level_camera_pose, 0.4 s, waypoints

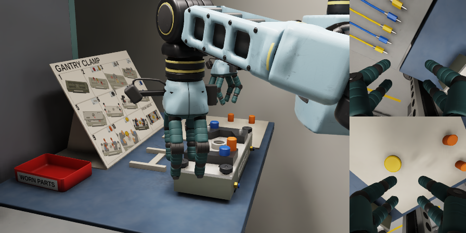R 167 261 1172, 5 100 -6, 84 -1 54, 32, tips 19 -24 131, 19 24 131, -19 24 131, -19 -24 131. L 15 222 540, 0 100 0, -12 0 99, 52, tips 18 34 131, 19 -34 131, -19 -34 131, -19 34 131. Base. Camera 370, 0 26 96, 100 0 0
R542565543505600494584499554032t500500500i500500500m500500500r500500500 L504555385500600500488500599052t500500500i500500500m500500500r500500500 B500500500

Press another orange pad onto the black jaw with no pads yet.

R551573567501600494600499503032t500499500m500499500r500501500 Lr500501500
